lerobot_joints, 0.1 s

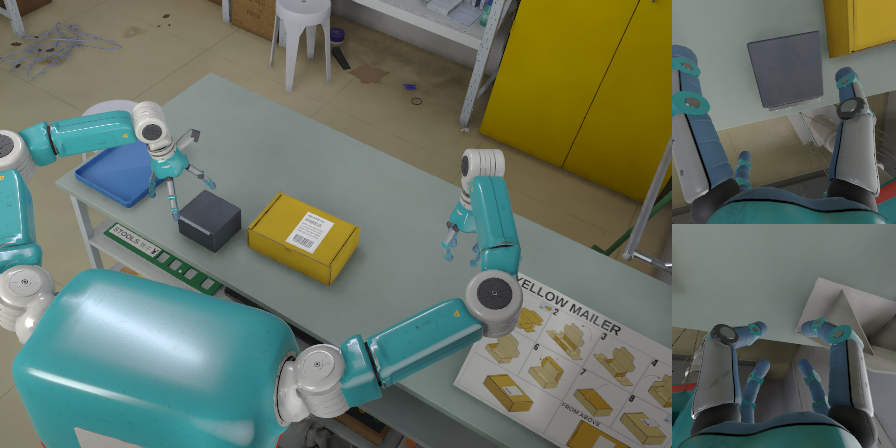R joints 97 80 -78 76 -76 111 -25, 466 -476 1048, -17 -8 -98, -72 -67 18, 54, tips 0 -33 123, 34 0 123, 0 34 123, -34 0 123. L joints 92 60 -72 96 -78 79 -17, 514 191 971, 11 -21 -97, 29 -93 23, 126, tips 0 73 123, 96 0 109, 0 -73 123, -96 0 108. Torso joints 366. Base. Camera -482 -346 2072, 67 11 -73, 25 -96 9
{"right_j1.pos": 97.3, "right_j2.pos": 79.8, "right_j3.pos": -78.2, "right_j4.pos": 76.0, "right_j5.pos": -76.1, "right_j6.pos": 111.5, "right_j7.pos": -24.5, "right_grip.pos": 42, "right_thumb_x.pos": 0.0, "right_thumb_y.pos": -33.3, "right_thumb_z.pos": 123.4, "right_index_x.pos": 33.6, "right_index_y.pos": 0.0, "right_index_z.pos": 123.3, "right_middle_x.pos": 0.0, "right_middle_y.pos": 33.6, "right_middle_z.pos": 123.4, "right_ring_x.pos": -33.8, "right_ring_y.pos": 0.0, "right_ring_z.pos": 123.0, "left_j1.pos": 91.6, "left_j2.pos": 60.3, "left_j3.pos": -72.2, "left_j4.pos": 96.2, "left_j5.pos": -77.9, "left_j6.pos": 79.3, "left_j7.pos": -16.8, "left_grip.pos": 100, "left_thumb_x.pos": 0.0, "left_thumb_y.pos": 73.2, "left_thumb_z.pos": 123.3, "left_index_x.pos": 95.5, "left_index_y.pos": 0.0, "left_index_z.pos": 108.5, "left_middle_x.pos": 0.0, "left_middle_y.pos": -73.2, "left_middle_z.pos": 123.4, "left_ring_x.pos": -96.3, "left_ring_y.pos": 0.0, "left_ring_z.pos": 108.2, "t1.pos": 365.7, "forward.pos": 0.0, "left.pos": 0.0, "turn_left.pos": 0.0}

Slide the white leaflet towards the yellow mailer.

{"right_j1.pos": 102.9, "right_j2.pos": 78.6, "right_j3.pos": -87.5, "right_j4.pos": 68.6, "right_j5.pos": -75.7, "right_j6.pos": 113.4, "right_j7.pos": -24.7, "right_grip.pos": 43, "right_thumb_x.pos": 0.0, "right_thumb_y.pos": -33.4, "right_thumb_z.pos": 123.4, "right_index_x.pos": 34.1, "right_index_y.pos": 0.0, "right_index_z.pos": 123.2, "right_middle_x.pos": 0.0, "right_middle_y.pos": 33.7, "right_middle_z.pos": 123.4, "right_ring_x.pos": -33.9, "right_ring_y.pos": 0.0, "right_ring_z.pos": 122.9, "left_j1.pos": 91.1, "left_j2.pos": 65.0, "left_j3.pos": -71.1, "left_j4.pos": 100.8, "left_j5.pos": -77.5, "left_j6.pos": 76.7, "left_j7.pos": -8.0, "left_grip.pos": 100, "left_thumb_x.pos": 0.0, "left_thumb_y.pos": 73.5, "left_thumb_z.pos": 122.8, "left_index_x.pos": 95.5, "left_index_y.pos": 0.0, "left_index_z.pos": 108.3, "left_middle_x.pos": 0.0, "left_middle_y.pos": -73.0, "left_middle_z.pos": 123.4, "left_ring_x.pos": -96.4, "left_ring_y.pos": 0.0, "left_ring_z.pos": 108.1, "t1.pos": 367.1, "forward.pos": 0.0, "left.pos": 0.0, "turn_left.pos": 0.0}
